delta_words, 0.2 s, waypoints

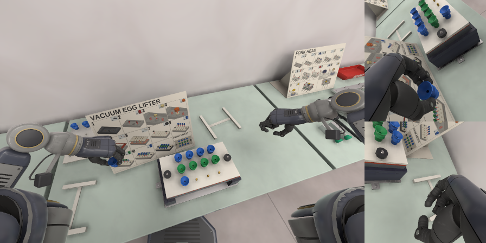R 361 481 314, 0 100 1, -91 -1 42, 7, tips 17 30 107, 18 63 108, 7 43 74, -10 40 66, -21 39 59. L -251 486 192, -1 100 0, -95 -1 -31, 20, tips 15 -29 124, 24 -64 125, 6 -64 125, -10 -42 56, -22 -42 51. Base. Head 0 52. Camera 674, 0 79 61, 100 0 0

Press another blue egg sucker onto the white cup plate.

R right 0 cw 1 open 1t500500500i500500500m500500500r500500500l500500500 L right 96 up 12 near 21 cw 14 close 15t502482495i498510497m500507497r500500500l500500500 B500500500 E500499
